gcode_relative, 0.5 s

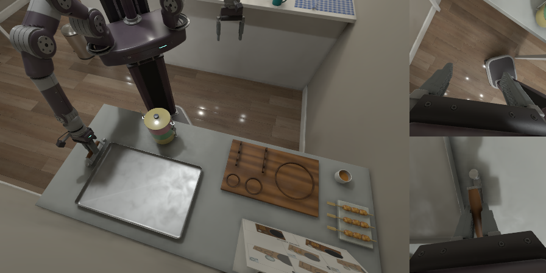R 377 -440 45, 29 -7 -95, -68 -71 -16, 19. L 277 367 322, 28 -15 -95, -41 -91 2, 94. Base. Camera 976 -122 890, -43 21 -88, 46 89 -1

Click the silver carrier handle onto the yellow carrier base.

T1 G91 G1 X8.0 Y41.9 Z91.8 A0.2 B-0.3 C16.1 S0.1
T2 G91 G1 X-0.3 Y0.1 Z0.0
